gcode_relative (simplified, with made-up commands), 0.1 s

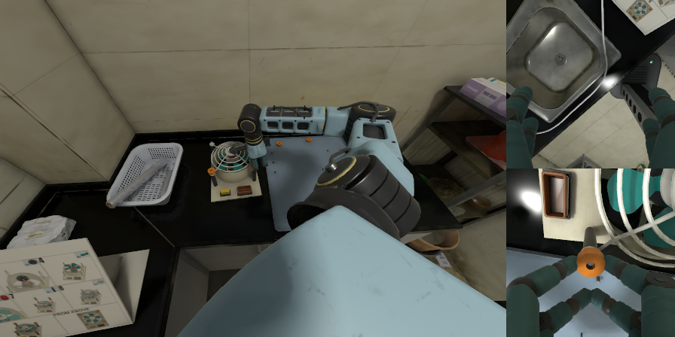R 382 -400 114, -7 -12 -99, 85 -53 0, 19, tips 19 -17 130, 19 18 131, -19 5 126, -19 -5 127. L 230 392 369, 0 0 -100, 0 -100 0, 112, tips 19 66 131, 19 -66 131, -19 -66 131, -19 66 131. Base. Head -48 51. Camera 102 -56 638, 42 -46 -78, -74 -67 0

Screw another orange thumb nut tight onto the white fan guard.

T1 G91 G1 X-1.4 Y3.2 Z-0.2 A0.0 B-0.1 C-11.5 S4.7
T1 M100 (middle) 0.0 -1.0 0.0
T1 M100 (ring) 0.0 1.0 -1.0
